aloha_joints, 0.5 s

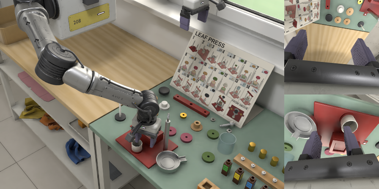R joints 88 21 -120 78 95 -60 -58, 584 -131 104, 0 -1 -100, -92 -39 0, 49. L joints 136 40 -129 110 121 -75 54, 473 215 427, 0 0 -100, 0 -100 0, 94. Torso joints 377. Base. Camera 1176 -724 994, -56 54 -63, 68 73 2
[2.372, 0.702, -2.245, 1.921, 2.103, -1.312, 0.943, 1.00, 1.544, 0.368, -2.103, 1.357, 1.664, -1.043, -1.005, 0.52, 0.377, 0.000, 0.000, 0.000]

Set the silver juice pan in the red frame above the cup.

[2.372, 0.702, -2.245, 1.921, 2.103, -1.311, 0.943, 1.00, 1.395, 0.242, -2.010, 0.958, 1.709, -1.080, -1.955, 0.52, 0.377, 0.000, 0.000, 0.000]
